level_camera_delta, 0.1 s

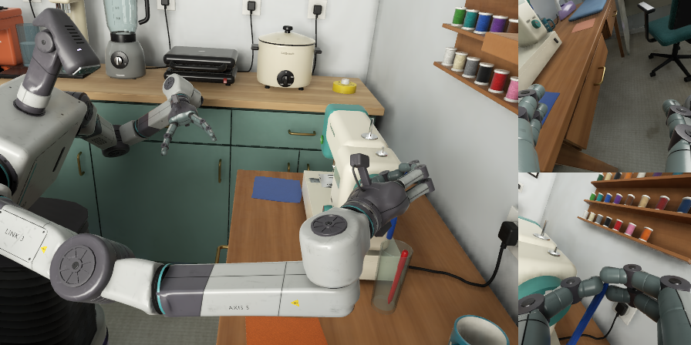R 260 295 636, 63 -13 76, 64 -46 -61, 0, tips 0 -10 129, 12 4 128, -12 8 131. L -182 486 1167, 27 45 -85, -93 34 -11, 126, tips 0 75 145, 12 -74 147, -12 -74 147. Camera 596, 2 44 90, 100 -6 0

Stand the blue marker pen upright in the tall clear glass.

R506518503499500495500t500503498i500500500m500494497 L500500500
